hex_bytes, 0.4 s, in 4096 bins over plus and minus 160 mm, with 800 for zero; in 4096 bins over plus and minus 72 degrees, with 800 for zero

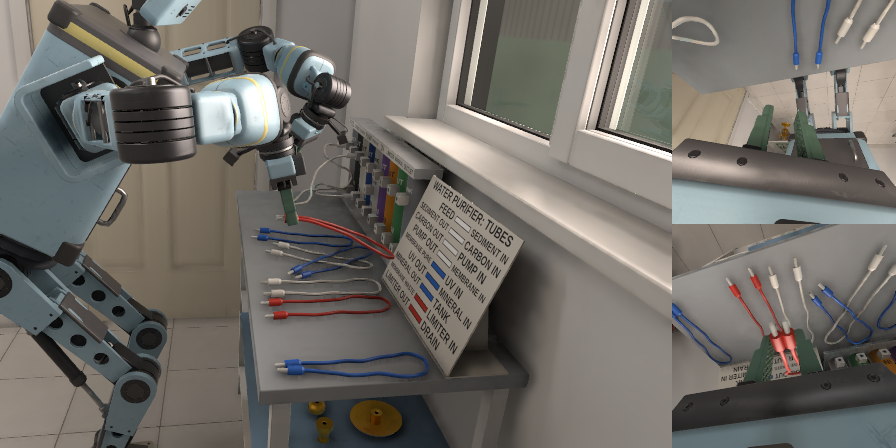R -57 353 983, 26 97 3, -17 1 99, 28. L -97 330 1310, -47 87 14, -31 -1 -95, 28. Base. Camera 524, 3 35 94, 100 -8 0

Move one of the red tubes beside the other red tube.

800800800800800800FFF800800800800800800BE7800726800
